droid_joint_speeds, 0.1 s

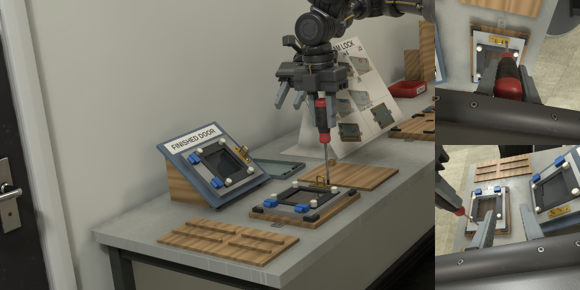R joints 102 58 -108 122 -22 4 -92, 523 -160 194, 33 77 -54, 92 -39 0, 38. L joints 130 -12 -123 100 -43 33 -99, 439 -46 172, -1 2 -100, -84 54 2, 30. Torso joints 736. Base. Camera 395 1465 560, 18 -95 -27, -98 -16 -11

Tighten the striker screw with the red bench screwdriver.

[0.00, 0.00, 0.00, 0.01, 0.00, -0.01, 0.00, 0.65, -0.08, 0.09, 0.20, -0.01, -0.26, -0.03, 1.13, 1.00, 0.000, 0.000, 0.000, 0.00]
